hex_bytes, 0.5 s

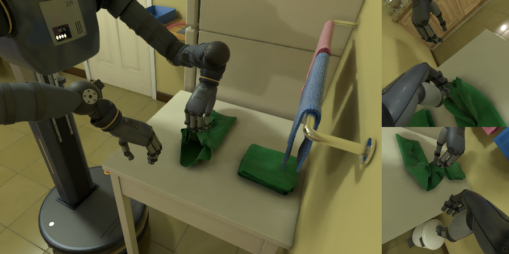R -116 494 510, 0 100 -1, 98 0 20, 34, tips 15 22 124, 21 71 125, 4 71 125, -12 71 122, -28 74 109. L 31 496 649, 4 99 10, 46 -11 88, 0, tips 15 -47 121, 21 -58 125, 4 -56 123, -12 -54 122, -27 -57 110. Base. Camera 1422, 2 61 79, 100 -4 0

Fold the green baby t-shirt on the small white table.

800800800800800800A598008008008008008008008008008008008008008008007FD9BA7887BD80B801FFF800800800800800800800800800800800800800800800800800800
